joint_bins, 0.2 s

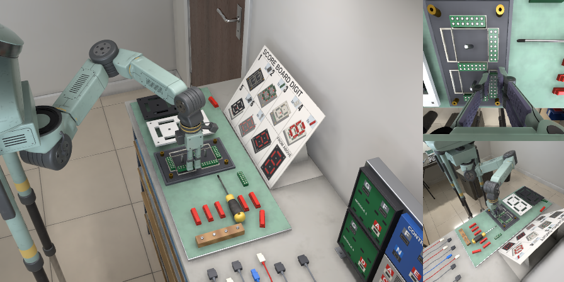R joints -52 105 83 117 73 89 -65, 645 -62 58, 0 0 -100, -1 -100 0, 15. Torso joints 618. Base. Camera 333 -1082 1115, 26 69 -67, 94 -34 0

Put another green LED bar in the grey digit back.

124 128 128 136 137 121 121 21 128 128 128 128
